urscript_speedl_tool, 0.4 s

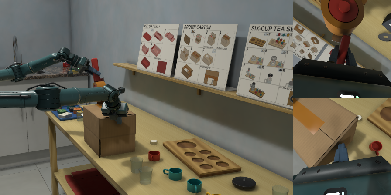R -123 445 1515, 14 77 63, 98 -1 -21, 0. L -266 272 1837, 83 53 17, -42 41 81, 23. Base. Camera 616, 0 21 98, 100 -1 0

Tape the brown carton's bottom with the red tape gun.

speedl(in_tool([0.000, 0.000, 0.000, 0.00, 0.00, 0.00]), a=5) # right
rq_move(255) # right
speedl(in_tool([0.006, 0.071, 0.004, 0.08, 0.01, -0.12]), a=5) # left
rq_move(255) # left
set_base([0.000, 0.000, 0.000])
